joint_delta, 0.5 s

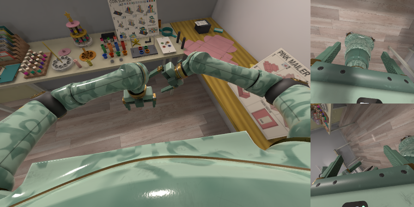R joints 56 46 -67 109 103 -55 75, 442 -61 988, 11 76 -64, -17 -62 -77, 110. L joints 62 17 -76 113 109 -131 135, 348 25 950, 0 0 -100, 0 -100 0, 110. Torso joints 385. Base. Head -8 62. Camera 114 -9 1402, 47 -7 -88, -14 -99 0

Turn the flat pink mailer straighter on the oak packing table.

R618496403469523215600500 L501500500501501500501500 B500500500
